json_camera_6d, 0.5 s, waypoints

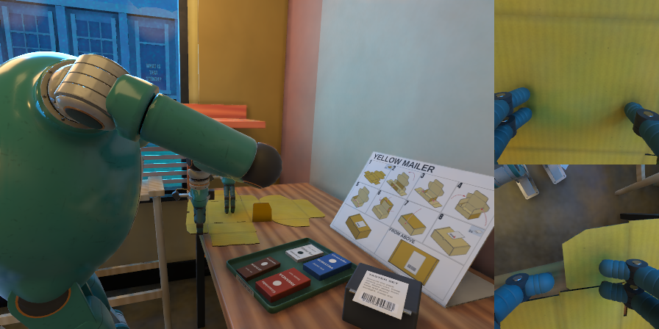R -153 205 904, -5 94 33, -16 -34 93, 41, tips 0 -30 130, 12 28 130, -12 28 130. L -76 162 1123, -1 98 19, -16 -19 97, 98, tips 0 59 145, 12 -56 146, -12 -55 146. Base. Camera 401, 3 -98 -20
{"right": {"position": [-0.153, 0.205, 0.904], "rotation": [-0.986, 0.011, -0.167, -0.161, -0.335, 0.928], "gripper": 0.041, "thumb": [0.000, -0.030, 0.130], "index": [0.012, 0.028, 0.130], "middle": [-0.012, 0.028, 0.130]}, "left": {"position": [-0.076, 0.162, 1.123], "rotation": [-0.987, 0.016, -0.158, -0.158, -0.191, 0.969], "gripper": 0.098, "thumb": [0.000, 0.059, 0.145], "index": [0.012, -0.056, 0.146], "middle": [-0.012, -0.055, 0.146]}, "base": [0.000, 0.000, 0.000]}

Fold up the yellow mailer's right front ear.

{"right": {"position": [-0.150, 0.207, 0.906], "rotation": [-0.986, 0.008, -0.167, -0.160, -0.334, 0.929], "gripper": 0.041, "thumb": [0.000, -0.030, 0.130], "index": [0.012, 0.028, 0.130], "middle": [-0.012, 0.028, 0.130]}, "left": {"position": [-0.079, 0.178, 1.126], "rotation": [-0.988, 0.008, -0.157, -0.156, -0.192, 0.969], "gripper": 0.094, "thumb": [0.000, 0.055, 0.145], "index": [0.012, -0.056, 0.147], "middle": [-0.012, -0.056, 0.147]}, "base": [0.000, 0.000, 0.000]}
